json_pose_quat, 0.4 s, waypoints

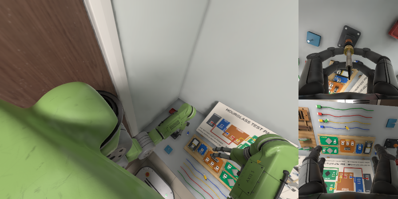R 417 -190 234, 0 0 -100, 0 100 0, 126, tips 18 -74 147, 18 74 147, -18 74 147, -18 -74 147. L 480 105 84, 0 0 -100, 96 29 0, 14, tips 19 16 130, 18 -14 131, -18 -6 127, -18 6 127. Base. Camera 90 50 834, 48 43 -77, 66 -75 0
{"right": {"position": [0.417, -0.190, 0.234], "rotation": [0.001, 0.000, -1.000, 0.000], "gripper": 0.126, "thumb": [0.018, -0.074, 0.147], "index": [0.018, 0.074, 0.147], "middle": [-0.018, 0.074, 0.147], "ring": [-0.018, -0.074, 0.147]}, "left": {"position": [0.480, 0.105, 0.084], "rotation": [0.001, -0.594, -0.804, -0.001], "gripper": 0.014, "thumb": [0.019, 0.016, 0.130], "index": [0.018, -0.014, 0.131], "middle": [-0.018, -0.006, 0.127], "ring": [-0.018, 0.006, 0.127]}, "base": [0.000, 0.000, 0.000]}

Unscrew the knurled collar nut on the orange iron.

{"right": {"rotation": [0.001, 0.000, -1.000, 0.001]}, "left": {"position": [0.492, 0.119, 0.084], "rotation": [-0.002, -0.151, -0.988, 0.001], "gripper": 0.000, "thumb": [0.019, 0.008, 0.126], "index": [0.018, -0.001, 0.124], "middle": [-0.018, -0.003, 0.126], "ring": [-0.018, 0.003, 0.125]}}
